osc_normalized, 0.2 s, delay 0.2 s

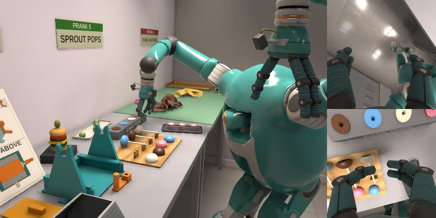R 422 -301 946, 0 -18 -98, -74 -67 12, 22, tips 0 -20 130, 12 19 131, -12 19 131. L 345 398 1166, 0 0 -100, 0 -100 0, 126, tips 0 75 145, 12 -74 147, -12 -74 147. Base. Camera 758 812 1283, -35 -90 -26, -94 35 3

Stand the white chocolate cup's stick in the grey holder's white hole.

[0.016, 0.093, -0.044, 0.164, 0.078, 0.074, 0.65, 0.000, 0.000, 0.000, 0.000, 0.000, 0.000, 0.000, 0.000, 0.000, 0.000, 0.000, 0.000, 0.000, 0.000, 0.000, -1.00, 0.000, 0.000, 0.000, 0.000, 0.000, 0.000, 0.000, 0.000, 0.000, 0.000, 0.000, 0.000]
